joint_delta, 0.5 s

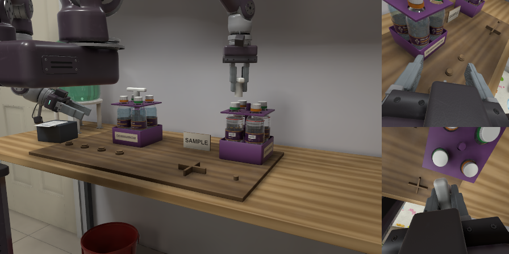R joints 23 14 63 50 0 52 -53, 481 -361 249, 0 -1 -100, 50 -86 0, 23. L joints 42 44 55 91 -95 -64 -11, 367 183 144, 48 -77 -42, -85 -53 1, 80. Torso joints 815. Base. Camera -399 -682 315, 86 47 -20, 48 -88 0

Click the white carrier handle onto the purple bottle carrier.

R437742209535500514855490 L502499501501499500498500 B500500500
